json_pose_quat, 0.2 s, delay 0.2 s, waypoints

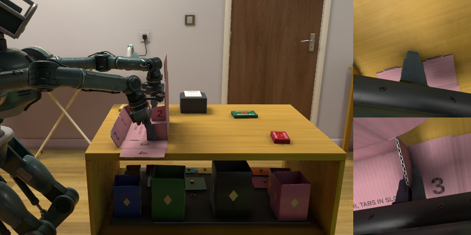R 633 -121 18, 37 3 -93, 7 -100 0, 2. L 577 284 13, -1 4 -100, 90 -43 -2, 0. Base. Camera 830 -1387 483, -8 95 -29, 100 9 0
{"right": {"position": [0.633, -0.121, 0.018], "rotation": [0.007, -0.981, -0.033, -0.189], "gripper": 0.002}, "left": {"position": [0.577, 0.284, 0.013], "rotation": [0.019, -0.845, -0.534, -0.009], "gripper": 0.000}, "base": [0.000, 0.000, 0.000]}

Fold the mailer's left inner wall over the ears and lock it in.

{"right": {"position": [0.631, -0.123, -0.003], "rotation": [0.003, -0.984, -0.033, -0.174], "gripper": 0.000}, "left": {"position": [0.579, 0.271, 0.019], "rotation": [-0.001, -0.846, -0.533, 0.006]}}
